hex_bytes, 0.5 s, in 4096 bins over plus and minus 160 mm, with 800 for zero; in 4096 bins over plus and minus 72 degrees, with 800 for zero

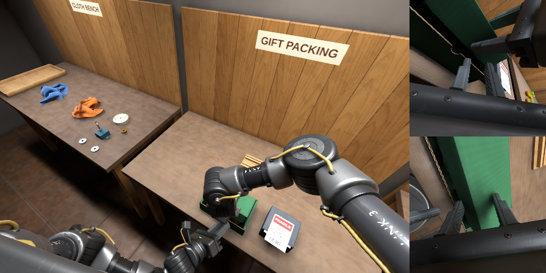R 101 707 316, 23 90 37, 49 -43 76, 51. L 70 724 253, 71 26 66, 62 -66 -41, 26. Base. Head 15 45. Camera 820, 0 71 71, 100 0 0

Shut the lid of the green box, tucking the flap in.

7FC77787B7A48008018C34A8BAC8E07126ED487C48800800800800800
